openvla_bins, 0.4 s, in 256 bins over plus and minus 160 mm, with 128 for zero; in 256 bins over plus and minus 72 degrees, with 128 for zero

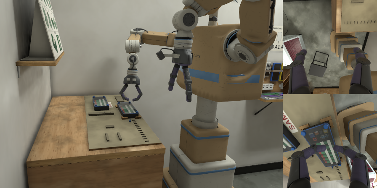R -60 42 1265, -6 100 8, 100 6 -7, 17, tips 0 -17 130, 0 17 131. L 129 -7 773, -4 97 25, -26 -25 93, 126, tips 0 75 146, 0 -74 147. Base. Camera 413, 4 -97 -25

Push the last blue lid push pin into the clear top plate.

127 128 129 128 128 128 34 128 128 128 128 128 128 127 127 129 128 128 128 255 128 128 128 128 128 128 127 135 133
